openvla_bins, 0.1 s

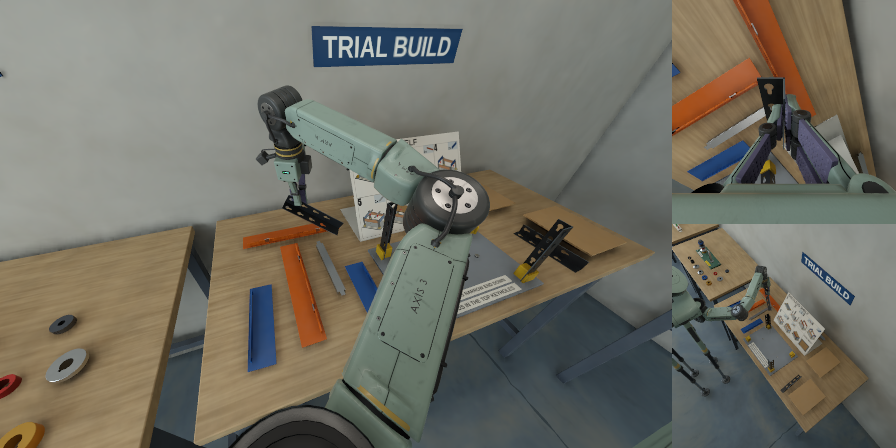R -107 -70 635, 1 66 75, 16 -74 65, 2. Base. Head -20 39. Camera 506, 0 -78 -63

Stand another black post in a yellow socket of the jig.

145 124 125 132 129 148 0 128 128 128 128 128
